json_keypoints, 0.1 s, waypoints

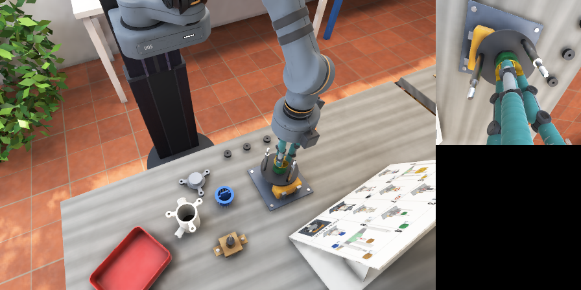R 590 212 953, 0 -1 -100, -50 -87 1, 18. Base. Camera 894 -88 1581, -55 20 -81, 39 92 -4
{"arm": {"points": [589.9, 212.5, 1073.5, 599.6, 228.3, 953.4, 580.4, 195.1, 953.6]}, "base": [0.0, 0.0, 0.000]}

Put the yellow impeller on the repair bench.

{"arm": {"points": [590.2, 211.2, 1134.7, 597.9, 224.8, 1014.6, 582.1, 196.9, 1014.8]}, "base": [0.0, 0.6, 0.000]}
